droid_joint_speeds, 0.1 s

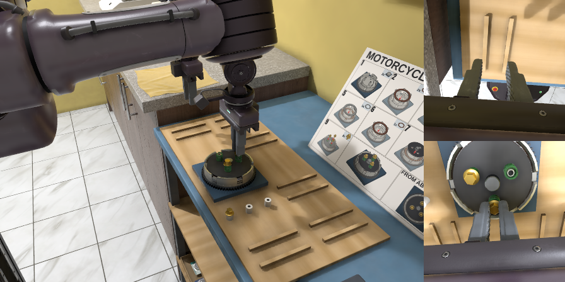R joints 94 8 -111 78 -71 8 -19, 507 -7 91, 0 0 -100, 1 100 0, 11. L joints 109 46 -124 102 -67 8 -36, 480 242 122, 0 0 -100, 0 -100 0, 30. Torso joints 773. Base. Camera 178 -635 580, 32 77 -55, 91 -40 -4

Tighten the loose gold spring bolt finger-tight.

[-0.26, 0.04, 0.07, -0.10, 0.04, -0.22, 2.08, 1.00, -0.18, -0.05, -0.06, -0.08, 0.17, -0.12, -0.02, 0.73, 0.087, 0.000, 0.000, 0.00]
